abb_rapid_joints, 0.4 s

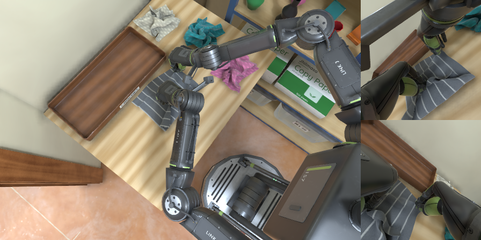R joints 96 33 -118 81 -121 41 -109, 641 -176 40, 7 6 -100, 100 0 7, 0, tips 15 42 125, 22 49 125, 5 48 126, -13 47 122, -28 49 109. L joints 66 2 -68 72 31 -78 53, 584 -69 43, 0 1 -100, -98 17 1, 0, tips 15 -40 125, 23 -49 125, 4 -49 126, -13 -47 122, -28 -49 109. Torso joints 379. Base. Camera 375 176 933, 14 -21 -97, -81 -59 1
T_ROB_R: MoveAbsJ [96.3,33.3,-117.6,81.4,-121.4,41.3,-109.0], vmax, fine, tool0;
T_ROB_R: g_MoveTo 0.0;
T_ROB_R: Set_thumb [15.1,41.7,125.0];
T_ROB_R: Set_index [22.0,49.0,125.3];
T_ROB_R: Set_middle [4.7,47.8,125.9];
T_ROB_R: Set_ring [-12.5,46.9,122.0];
T_ROB_R: Set_little [-27.6,48.7,109.3];
T_ROB_L: MoveAbsJ [66.3,2.3,-68.5,72.4,31.3,-78.2,53.0], vmax, fine, tool0;
T_ROB_L: g_MoveTo 0.0;
T_ROB_L: Set_thumb [14.5,-39.8,125.3];
T_ROB_L: Set_index [22.8,-49.3,125.4];
T_ROB_L: Set_middle [4.3,-48.6,125.8];
T_ROB_L: Set_ring [-12.8,-47.4,121.7];
T_ROB_L: Set_little [-27.6,-48.9,109.2];
Set_torso [379.4];
Set_base [0.0,0.0,0.0];

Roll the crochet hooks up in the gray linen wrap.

T_ROB_R: Set_thumb [16.2,58.6,118.7];
T_ROB_R: Set_index [20.2,39.8,121.5];
T_ROB_R: Set_middle [4.9,42.3,123.1];
T_ROB_R: Set_little [-27.1,49.0,109.2];
T_ROB_L: MoveAbsJ [66.3,1.9,-68.3,71.2,31.9,-77.9,52.3], vmax, fine, tool0;
T_ROB_L: Set_thumb [16.4,-58.1,118.7];
T_ROB_L: Set_index [20.2,-40.9,121.8];
T_ROB_L: Set_middle [4.6,-43.4,123.1];
T_ROB_L: Set_ring [-12.8,-48.1,121.7];
T_ROB_L: Set_little [-27.8,-49.1,109.2];
Set_base [0.0,-0.2,0.0];
